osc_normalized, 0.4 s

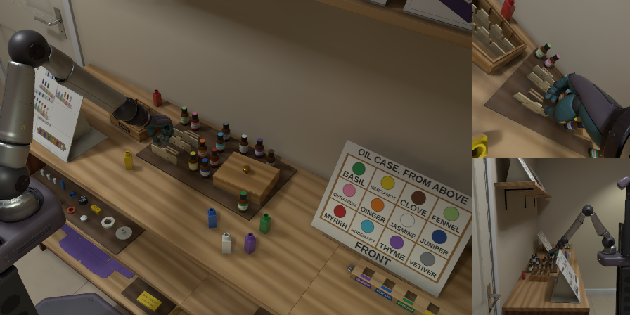R 585 -60 97, 6 -18 -98, 100 0 6, 14, tips 15 33 125, 24 61 126, 7 61 125, -10 40 66, -22 40 59. Base. Camera -330 -1042 1207, 60 43 -67, 59 -80 2

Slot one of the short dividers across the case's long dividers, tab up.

[0.005, -0.003, -0.091, 0.000, 0.000, 0.000, 0.72, 0.000, 0.000, 0.000, 0.000, 0.000, 0.000, 0.000, 0.000, 0.000, 0.000, 0.000, 0.000, 0.000, 0.000, 0.000, 0.000, 0.000, 0.000]
